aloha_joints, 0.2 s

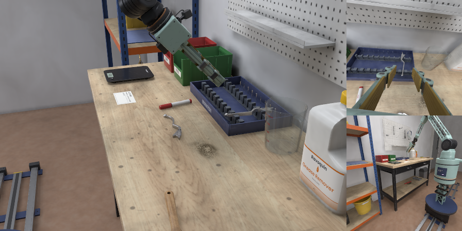R joints 101 35 108 123 10 48, -111 -943 564, 0 -68 -73, -100 -1 0, 60. Torso joints 144. Base. Camera -1220 -653 970, 89 -12 -43, -15 -99 -2
[1.768, 0.602, 1.888, 2.152, 0.166, 0.831, 0.34, 0.144, 0.000, 0.000, 0.000]

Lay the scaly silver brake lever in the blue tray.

done
